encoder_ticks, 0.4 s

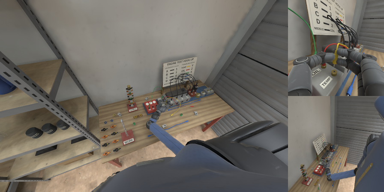R joints 1 14 -24 79 76 -9 105, 705 -511 124, 58 -82 0, -82 -58 5, 3, tips 0 -15 159, 15 11 161, -15 12 160. Torso joints 926. Base. Camera 128 -31 1012, 62 -21 -75, -33 -94 0
2063,2210,1771,2949,2915,1941,3243,3,0,-15,159,15,11,161,-15,12,160,926,0,0,2048

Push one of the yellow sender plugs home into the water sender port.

2062,2180,1808,2905,2892,2012,3252,0,0,1,149,15,-2,153,-15,-2,152,927,0,0,2048
